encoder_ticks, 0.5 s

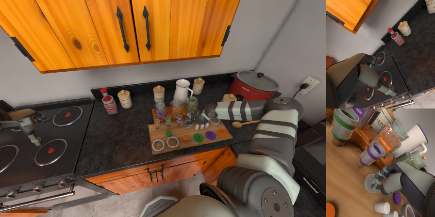R joints 117 71 33 113 33 32 -45, 465 -390 34, 0 0 -100, 95 -30 0, 16, tips 13 25 105, 20 51 106, 5 54 106, -9 34 55. L joints 170 35 31 119 48 -16 -18, 472 230 350, 0 0 -100, -100 0 0, 81, tips 13 10 103, 18 -89 104, 3 -89 105, -11 -90 102. Torso joints 825. Base. Camera 126 -35 668, 62 -29 -73, -43 -90 0
3380,2861,2424,3331,2419,2416,1539,16,13,25,105,20,51,106,5,54,106,-9,34,55,3979,2446,2395,3398,2589,1864,1838,81,13,10,103,18,-89,104,3,-89,105,-11,-90,102,825,0,0,2048

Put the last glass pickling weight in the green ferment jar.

3366,2854,2421,3323,2401,2418,1536,0,13,33,103,20,44,105,5,48,105,-9,34,54,3979,2445,2396,3397,2589,1864,1838,81,13,10,103,18,-89,104,3,-89,105,-11,-90,102,825,0,0,2048
